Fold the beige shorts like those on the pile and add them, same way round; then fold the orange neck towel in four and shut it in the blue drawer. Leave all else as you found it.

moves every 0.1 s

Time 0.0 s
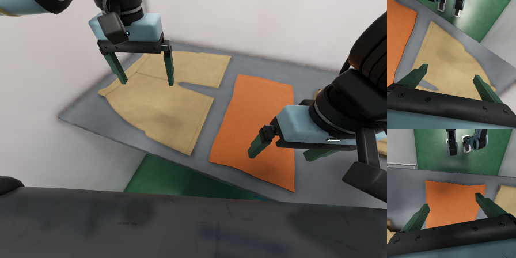C558 R546566275500600500400500506110e618539274 L471553318501600500400501506110e400512290 E503557

hold
E490498
E466491
E433483
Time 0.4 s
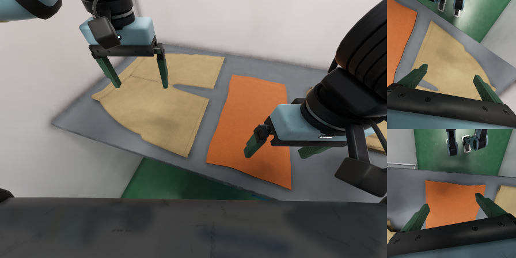C556 R543567278500600500400500499110e614539283 L465554316501600500400501498110e396512282 E499556

E400474
E378469
E371467
E381470
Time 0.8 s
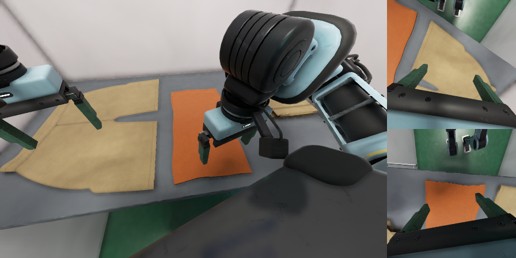C549 R515569291500600500413500451110e575542330 L428556287501600500413501450110e384515224 E470549

E407476
E443485
hold
hold
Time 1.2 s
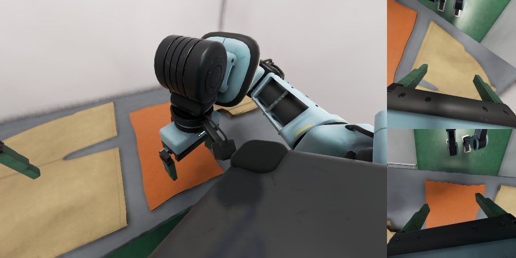C545 R498571292500600500428500430110e547543345 L416558266501600500429501430110e389516194 E455545

hold
hold
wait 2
R505499508501501500500e513494501
R510498516501503501500e529488501
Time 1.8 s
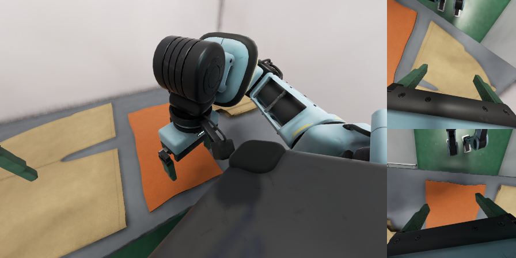C545 R500570295500600501428500431110e553541346 L416558265501600500429501429110e389516194 E455545

R514498520502504501500e536485500
R516497523502504501500e539488498
R517496526502505501500e542494497
R518497529502505501500
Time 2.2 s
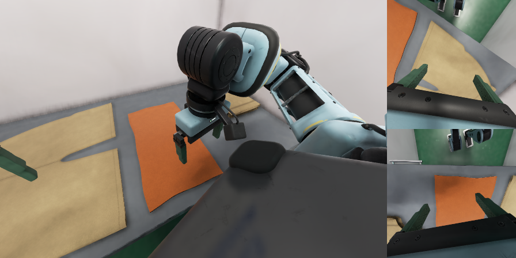C545 R505569303498600503424500435110e566537345 L416558265501600500429501429110e389516194 E455545

R520496531503505501500
R522496533503506502500
R522496535503507502500
R523496537504507502500
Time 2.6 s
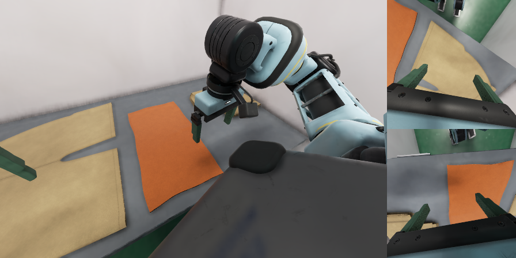C545 R515567317496600507418501442110e584539340 L416557265501600500429501429110e389516193 E455545

R524495537504507501500
R525495538504507501500
R525495539504507502500
R525496538503507502500
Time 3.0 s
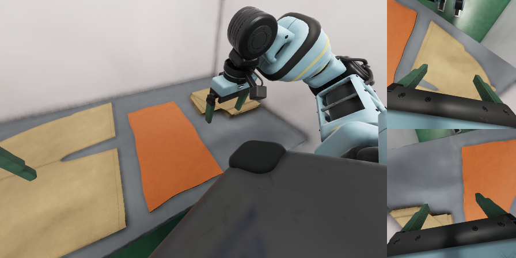C545 R525565334494599513413501451110e599540333 L416557265501600500429501429110e389516193 E455545

R524496537503507502500
R524496537504507501500
R523495536504506501500
R522495534503506501500
